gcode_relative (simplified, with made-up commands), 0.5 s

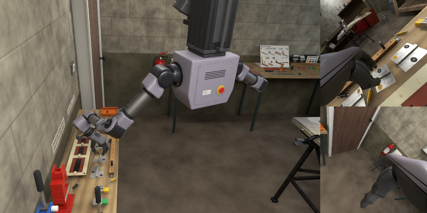R 454 -396 1216, 0 0 -100, 100 0 0, 96, tips 15 -12 123, 26 105 124, 5 106 125, -16 106 122, -40 102 103. L 280 495 902, 0 0 -100, 51 86 0, 30, tips 15 -25 124, 22 -69 126, 5 -69 125, -11 -40 66, -27 -38 59. Base. Camera -965 788 1892, 77 -43 -46, -46 -88 5

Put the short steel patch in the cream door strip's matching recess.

T2 G91 G1 X0.0 Y1.0 Z-21.1 A0.0 B0.1 C-0.6 S29.5
